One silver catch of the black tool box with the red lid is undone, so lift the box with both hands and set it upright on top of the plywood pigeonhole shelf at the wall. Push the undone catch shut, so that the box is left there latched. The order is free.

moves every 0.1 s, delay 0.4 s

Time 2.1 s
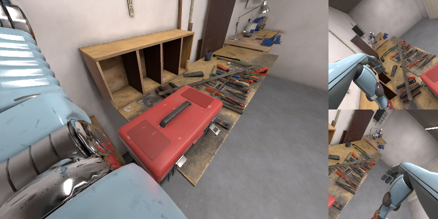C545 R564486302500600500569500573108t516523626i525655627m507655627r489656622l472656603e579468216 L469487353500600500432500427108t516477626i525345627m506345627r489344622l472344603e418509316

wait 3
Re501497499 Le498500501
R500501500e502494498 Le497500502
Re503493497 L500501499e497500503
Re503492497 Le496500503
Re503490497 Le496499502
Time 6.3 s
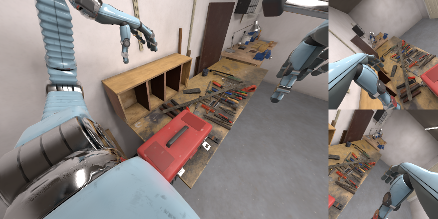C545 R570536308500600500569500573108t516523626i525655627m507655627r489656622l472656603e593480222 L475537360500600500432500427108t529469628i526329619m506330623r486330616l466343602e418557322

Lt509496497m500495499r500496499l499497496
Lt509496497i500497498m500496499r500496498l498495494
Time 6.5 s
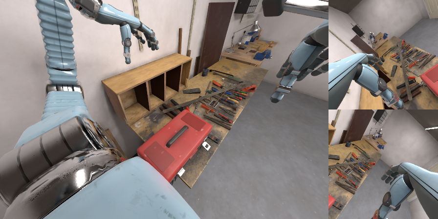C545 R570536308500600500569500573108t516523626i525655627m507655627r489656622l472656603e593480222 L475537360500600500432500427108t536465629i527322614m505326622r485326615l465342602e418557322

Lt509495497m500496499r500496498l497493492
Lt509493497m500496499r500496498l497493492
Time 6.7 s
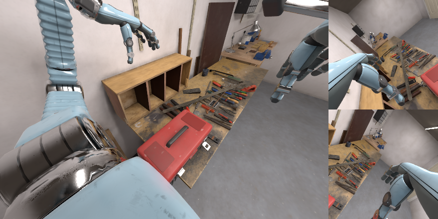C545 R570536308500600500569500573108t516523626i525655627m507655627r489656622l472656603e593480222 L475537360500600500432500427108t542461628i527319612m505323621r485324614l464340599e418557322

Ri501511495m500508499r499508497l497505495 Lt508492497m500496499r500496498l498494492
Ri501513494m499513495r497513494l495503497 Lt508491497m500496499r500496498l498496494
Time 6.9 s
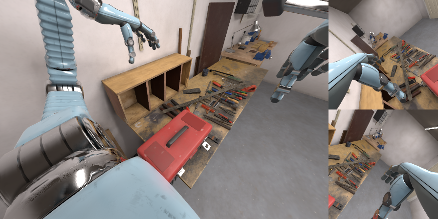C545 R570536308500600500569500573108t516523626i525655627m507655627r489656622l472656603e593480222 L475537360500600500432500427108t547459626i527317611m505320621r485321613l463338596e418557322

Ri501513493m499513495r497512494l494503497 Lt508490496m500496499l499497494
Ri501512492m499511496r498509496l496503497 Lt507489496m500496499l498496493
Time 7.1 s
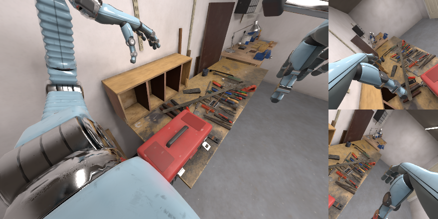C545 R570536308500600500569500573108t516523626i525655627m507655627r489656622l472656603e593480222 L475537360500600500432500427108t553456624i527316611m505318620r485318611l461333590e418557322

Ri501511492r500506498l497504497 Lt507489496m500496499l498495491
Ri500508494m500505499r500505499 Lt507492496m500496498
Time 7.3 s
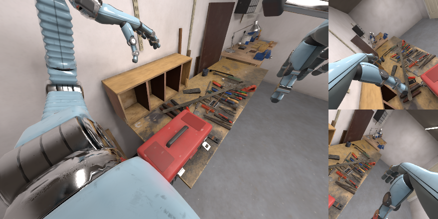C545 R570536308500600500569500573108t516523626i526664623m506662626r487663620l470657602e593480222 L475537360500600500432500427108t558450622i527316611m505315619r485316610l460330586e418557322

Ri500505497m500505499r500505498l499504496 Lt507496496
Ri500503498m500505499r500505498l499503496 Lt507498496
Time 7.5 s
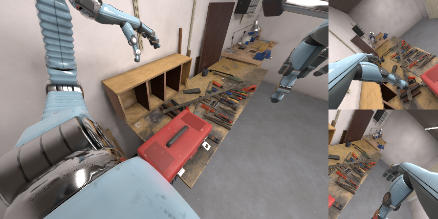C545 R570536308500600500569500573108t516522626i526671619m506670623r486670616l467656603e593480222 L475537360500600500432500427108t564444620i527316611m505312619r485314609l459328582e418557322

Ri500503499m500505499r500505498l499503496 Lt507499496
Ri500503499m500504499r500504498l498504496 Lt507499495
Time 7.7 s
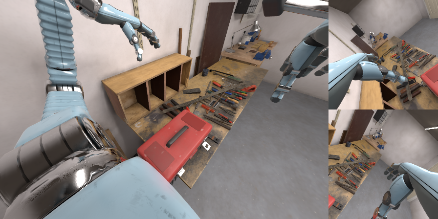C545 R570536308500600500569500573108t516522626i527678614m506673622r486674615l466659600e593480222 L475537360500600500432500427108t568437617i527316611m505309618r485314609l458325577e418557322

Rm500504499r500504498l497507492 Lt507499495
Rm500504499r500504498l498506493 Lt506499495
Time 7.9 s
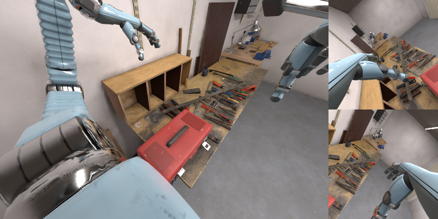C545 R570536308500600500569500573108t516523626i527680613m506677621r486677614l465661598e593480222 L475537360500600500432500427107t572436614i527316611m505308617r485314609l458324576e418557322

Rm500504499l499503496 Lt506499495
Rm500504499l499503496 Lt506499495
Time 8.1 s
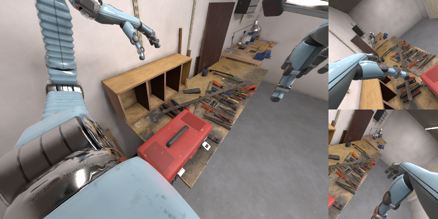C545 R570536308500600500569500573108t516523626i527682612m506680621r486680613l464663595e593480222 L475537360500600500432500427107t577435612i527316611m505308617r485314609l458324576e418557322

R500504499500501502500m500504499l499503496 L503503501499499500500t506499495e497500497
R500510498501502504500m500504499l499503496 L506508502498497499500t506499494e494500494
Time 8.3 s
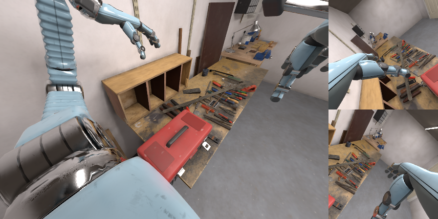C545 R570536308500600500569500573108t516523626i527683612m506682620r486682612l462668590e593480222 L475537360500600500432500427106t581435608i527316611m505308617r485314609l458324576e418557322

R499518496502503507500m500504498l499503496 L510515505496494498500t506499494e489499490
R499525495502504510500m500504498l499503496 L514521507495492498500t506499494e486497488
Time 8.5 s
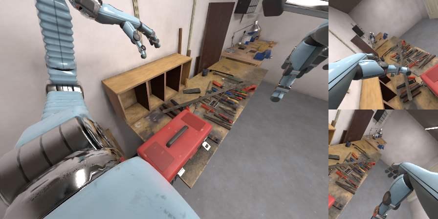C545 R570536308500600500569500573108t516523626i527683612m506685619r486684611l462669589e593480222 L475537360500600500432500427106t585434605i527316611m505308617r485314609l458324576e418557322

R500531494501506513500l499503496 L517525509493491497500t506499494e490499491
R501535493501507515500l499502496 L519529510492489496500t505499494e497504496
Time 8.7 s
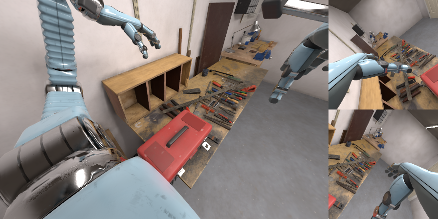C545 R570539308497600501570502572108t516523626i527683612m506688619r486684611l461671586e594481222 L476539360501600498433499426105t589434602i527316611m505308617r485314609l458324576e417558321

R500536494502506516500 L519530510492488496500t505499494e501507499
R500536494502506517500l499502496 L519529509492488496500t505499493e504507502
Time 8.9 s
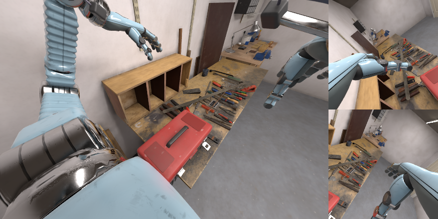C545 R570544307490599502571506570108t516523626i527683612m506690617r486684611l461672584e596483222 L479544362502600494438497422104t593433598i527316611m505308617r485314609l458324576e414557319

R501535494501506517500l499503496 L518528508493489496500t505498493
R502534494501505517500 L516528507493489497500t505498493
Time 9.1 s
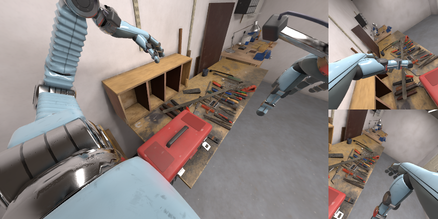C545 R569552306479598504574514566108t516523626i527683612m506692617r486684611l460674581e599487222 L484550364506599488444493417103t596432594i527316611m505308617r485314609l458324576e413557318

R502533495502505517500l499502497 L515528507492488497500t504498493
R502533495502505517500l500499501 L515527506492488496500t504498493
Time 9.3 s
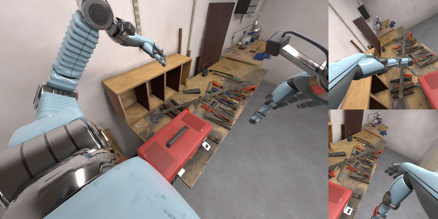C545 R568560304467594506575522563108t516523626i527683612m506692617r486684611l461673583e603492221 L488556366509598482452489413103t600431590i527316611m505308617r485314609l458324576e414558318

R503533495501505517500e514525486 L514526505493489496500t504498493
R503533495502505517500e512525485 L513526505493489496500t504498493
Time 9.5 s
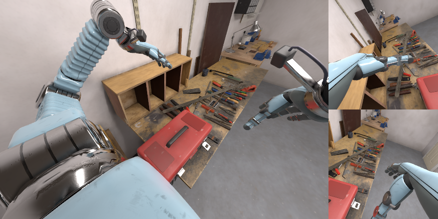C545 R568567303455589508573532560108t516523626i527683612m506692617r486684611l460675580e607497219 L491563367513597478459485410101t603430585i527316611m505308617r485314609l458324576e415559319

R503534495503505517500 L512526504492489497500t503498493
R503534495503505517500 L512526503492489497500t502499494
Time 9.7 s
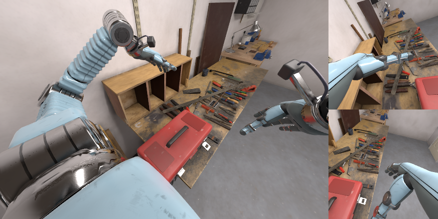C545 R568574303444582511571541558108t516523626i527683612m506692617r486684611l459675579e611504216 L495569369518595473467480408100t605429581i527316611m505308617r485314609l458324576e416560320

R504534495503505516500 L512526502493488496500
R503534496503505516500 L512526501493488496500
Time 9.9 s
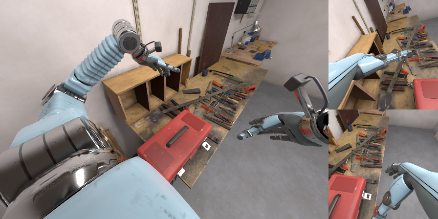C545 R568581302434574514567549556108t516523626i527683612m506692617r486684611l460674581e613509213 L498575370523592470474476407099t608427576i527316611m505308617r485314609l458324576e417561321

R502534496503506516500 L511525500492488497500
R503535496504506516500 L511526499491488497500
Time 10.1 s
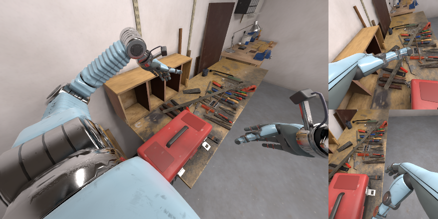C545 R568588301425564518562557554108t516523626i527683612m506692617r486684611l460674581e616516210 L501580370528590466481470406098t610426572i527316611m505308617r485314609l458324576e419563322

R502536497504507516500e503530490 L511527498491488496500
R501536497504508515500 L510527497491487496500
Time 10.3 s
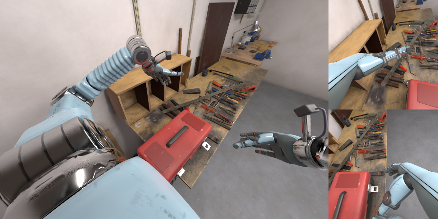C545 R569596301419554522556563553108t516523626i527683612m506692617r486684611l460674581e618523207 L504586371534587464489465407097t610426571i527316611m505308617r485314609l458324576e421566322

R499536498504509514500 L510527496491487496500
R498535500504510514500 L510528495491487497500
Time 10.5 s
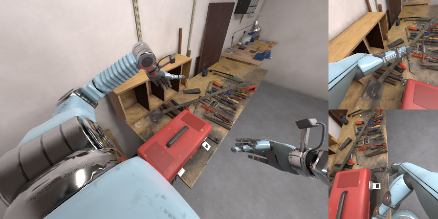C545 R569603300414543527550568553108t516523626i527683612m506692617r486684611l460674581e619531203 L507592370540583461497459409097t610425571i527316611m505308617r485314609l458324576e424569323

R497534501503512513500 L510528493491486497500
R496532502503513512500 L510528491491486496500
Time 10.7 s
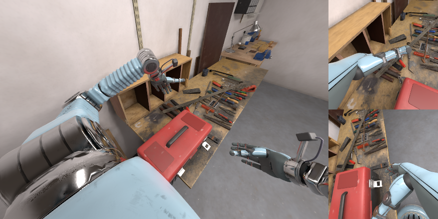C545 R569610300411531533545573552108t516523626i527683612m506692617r486684611l460674581e619537202 L509597370546579459504452412097t610425571i527316611m505308617r485314609l458324576e426572323

R494530504502514511500 L508528489490486496500
R493528506501514510500 L508527488490486496500
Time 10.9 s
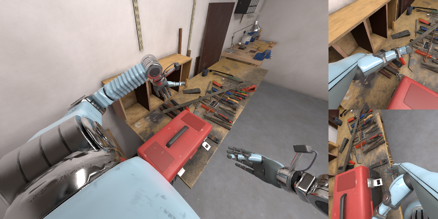C545 R568618300411520540540576551108t516523626i527683612m506692617r486684611l460674581e619547200 L512604369552575459512446417097t610425571i527316611m505308617r485314609l458324576e429576323

R493523508500514509500 L508525488492488496500
R494519508499514508500e473548489 L507523488493490497500
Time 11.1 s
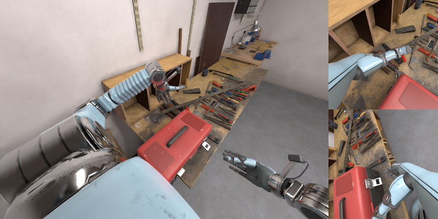C545 R567624301413511548537579550108t516523626i527683612m506692617r486684611l460674581e616558196 L514610367559570460519440422097t610425571i527316611m505308617r485314609l458324576e431581321

R494517508498511504500e473543493 L506522490
R493515507497507500500e476534499 L505520491
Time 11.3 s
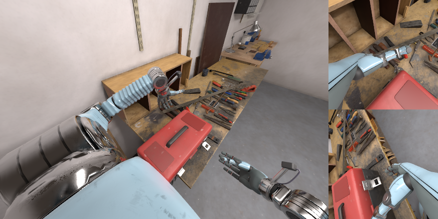C545 R566630302418504557536581546108t516523626i527683612m506692617r486684611l460674581e612570193 L517615365566565461525433430097t610425571i527316611m505308617r485314609l458324576e434585319

R494510506e484521502 L504515493500500500500
R496507504499501499500 L502510496
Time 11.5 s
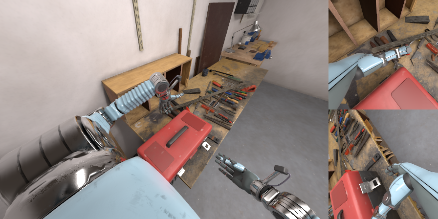C545 R565635304424499565535584542108t516523626i527683612m506692617r486684611l460674581e607580191 L518621362570561463528429436097t610425571i527316611m505308617r485314609l458324576e435589317

L501505497
R499501500
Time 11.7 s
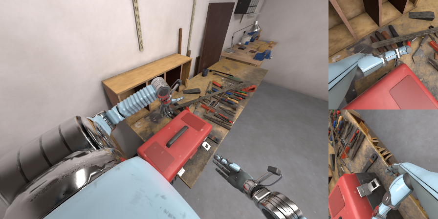C545 R564638306427500569537585538108t516523626i527683612m506692617r486684611l460674581e602587190 L520625360571561463529428437097t610425571i527316611m505308617r485314609l458324576e436591315

L500500500
hold
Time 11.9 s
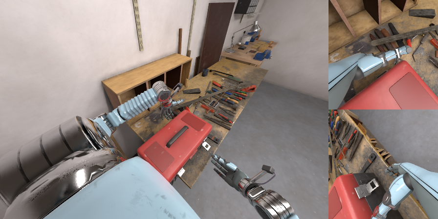C545 R563640307428501569538585538108t516523626i527683612m506692617r486684611l460674581e600590191 L520628359571560463529428437097t610425571i527316611m505308617r485314609l458324576e436592314

R499499501 L500499500
R494498505 L501497497
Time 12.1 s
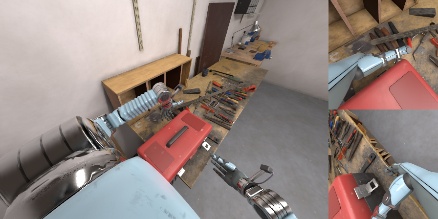C545 R562640307428502569538585537108t516523626i527683612m506692617r486684611l460674581e600590191 L520628359571560463529428437097t610425571i527316611m505308617r485314609l458324576e436593314

R487497511500500499500 L503496495
R483498515e486517513 L505497493
R482498517499501500500e483520515 L507499492
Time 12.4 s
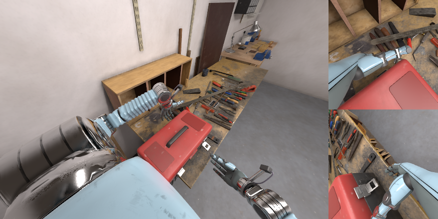C545 R562640307428502569538585537108t516523626i527683612m506692617r486684611l460674581e599590191 L520628359571560463529428437097t610425571i527316611m505308617r485314609l458324576e436593314

R485495517496501502500e490512520 L508500492
R491491516494501504500 L508500493
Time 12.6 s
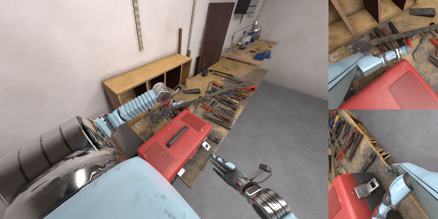C545 R561640309428502569538585537108t516523626i527683612m506692617r486684611l460674581e598593193 L521627358571560464529428437097t610425571i527316611m505308617r485314609l458324576e436593314

R498484512493501506500 L507499494
R504478505493500506500 L505500495
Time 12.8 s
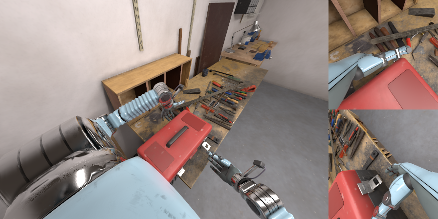C545 R557640312428502569539585537108t516523626i527683612m506692617r486684611l460674581e594597196 L522627357571561464529428437097t610425571i527316611m505308617r485314609l458324576e437593314

R508471501493500505500i501498501 L504500496
R509469501494500505500i502495504 L503500497
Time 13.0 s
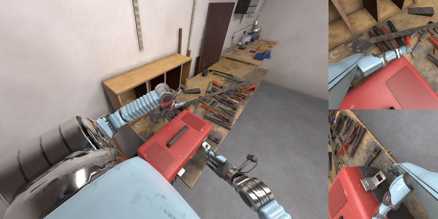C545 R554638316429504570537587533108t516523626i527683612m506692617r486684611l460674581e594597202 L524627355571561464529428437097t610425571i527316611m505308617r485314609l458324576e438594314

R507472504494500506500i503494504e517477513 L501500498
R505474506493500506500i502495504 L501500498
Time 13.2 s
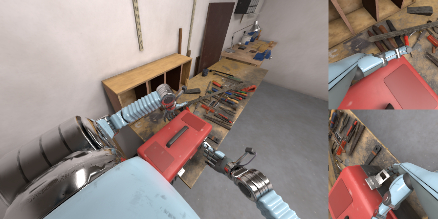C545 R554635318429505571533590528108t516523626i526685610m506692617r486684611l460674581e597594205 L525627354571561464529428437097t610425571i527316611m505308617r485314609l458324576e439594314

R503476508493499506500i501498502
R500479509494499506500i499502499
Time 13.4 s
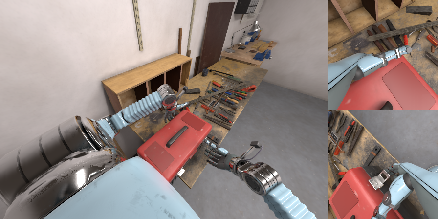C545 R556628318429506571530593522108t516523626i527684611m506692617r486684611l460674581e600590207 L526627353571561464529428437097t610425571i527316611m505308617r485314609l458324576e440595314

R497484509i497505497 L501499499
R494489508i496507495
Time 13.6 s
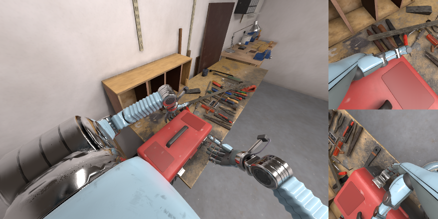C545 R557623319429506571526595517108t516523626i528680614m506692617r486684611l460674581e604585211 L526627353571561464529428437097t610425571i527316611m505308617r485314609l458324576e440595314

R492493508i496506494 L503500496
R491496508i498503497 L506500494i501500500
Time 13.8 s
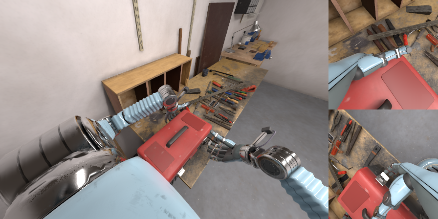C545 R558618321429507570521597512108t516523626i529679615m506692617r486684611l460674581e605582215 L527627353571561464529428437097t610425571i527316611m505308617r485314609l458324576e440595314

R491497508i501498501 L508500492i501500501
R491497508i504493506m501498502 L509500491i501502503m500501502
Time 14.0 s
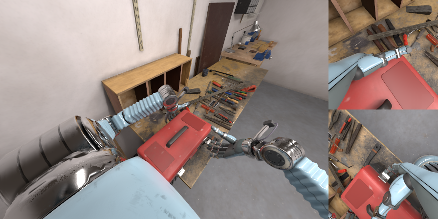C545 R557614323428507569520598510108t516523626i527683612m506692617r486684611l460674581e605581217 L527627352571561463529428437097t610425571i527316610m505308617r485314609l458324576e440595314

R490497508i506489510m501496504 L510500490i501506507m501504505r499502502
R489497509i508488510m501494506 L511500490i500509509m501509508r499505505
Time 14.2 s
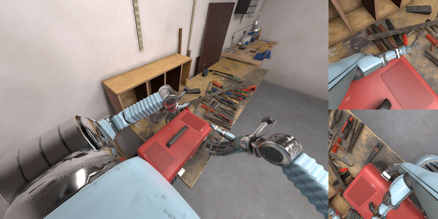C545 R555613325428507569520597510108t516523626i524687608m505693616r486684611l460674581e604581220 L528627352571561464529428437098t610425571i527314609m506307616r485314609l458324576e441595314

R490496508i508488510m501493507 L510500491i500511510m500512510r499509509
Ri506488510m500492508 L509500491r499511510
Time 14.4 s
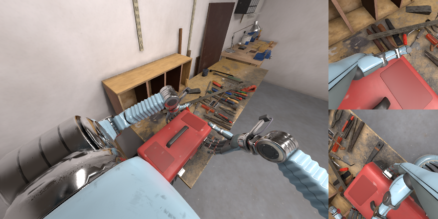C545 R554613326429509570521597509108t516523626i525689606m505694615r486684611l460674581e604581222 L528627351570562465530429436101t610425571i527312607m506305614r485312607l458324576e442596314

Ri501489510m499490509 Li500511510m500512510r499512510
Ri494491508m498488509 Li500511510m500513510r499512510
